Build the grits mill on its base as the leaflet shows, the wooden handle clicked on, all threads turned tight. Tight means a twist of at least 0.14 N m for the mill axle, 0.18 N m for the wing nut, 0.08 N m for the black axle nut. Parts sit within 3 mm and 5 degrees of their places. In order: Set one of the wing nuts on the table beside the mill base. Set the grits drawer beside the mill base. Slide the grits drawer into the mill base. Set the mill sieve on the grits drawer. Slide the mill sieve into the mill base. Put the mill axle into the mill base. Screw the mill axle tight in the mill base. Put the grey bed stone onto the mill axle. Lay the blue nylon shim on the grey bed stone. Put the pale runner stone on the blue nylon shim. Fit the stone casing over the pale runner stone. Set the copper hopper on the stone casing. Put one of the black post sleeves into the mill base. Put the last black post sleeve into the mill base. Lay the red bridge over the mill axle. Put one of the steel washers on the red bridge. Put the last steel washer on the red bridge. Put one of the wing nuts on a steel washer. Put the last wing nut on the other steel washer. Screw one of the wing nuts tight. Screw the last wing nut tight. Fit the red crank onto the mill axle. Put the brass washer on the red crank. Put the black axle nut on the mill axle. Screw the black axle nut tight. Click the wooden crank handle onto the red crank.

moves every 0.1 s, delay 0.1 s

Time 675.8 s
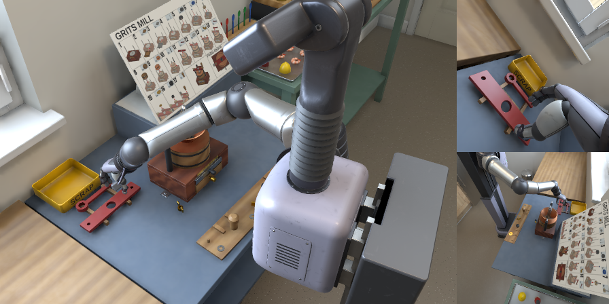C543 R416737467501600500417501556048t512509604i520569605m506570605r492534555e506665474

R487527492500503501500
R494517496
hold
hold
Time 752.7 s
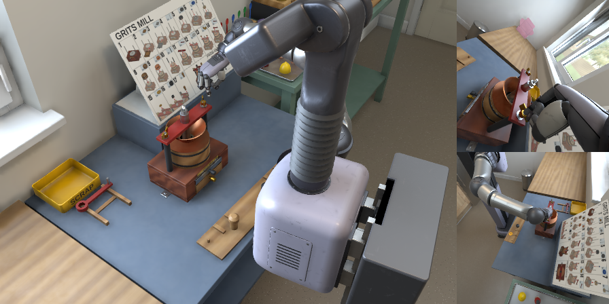C543 R482694520485598491419483445000t518537568i514540604m505537562r492534556e554648484

R500510500
R500515500
R500515499
R499510495
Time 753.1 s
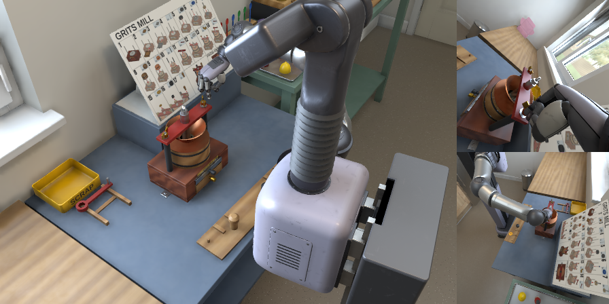C543 R482697521485598491419483445000t518537568i514540604m505537562r492534556e554649484

R497505490
R492502485
R486500484
R479499491
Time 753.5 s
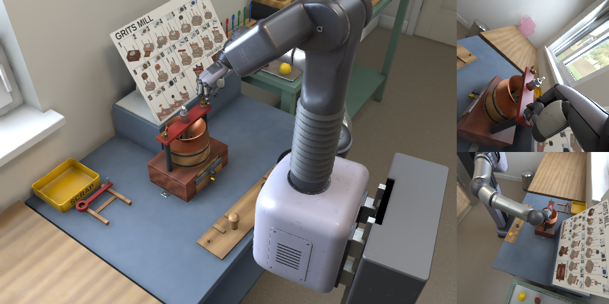C543 R481699518485598491418483445000t518537568i514540604m505537562r492534556e554649484

R476499500
R478499511
R486500519
R498500524i499504501
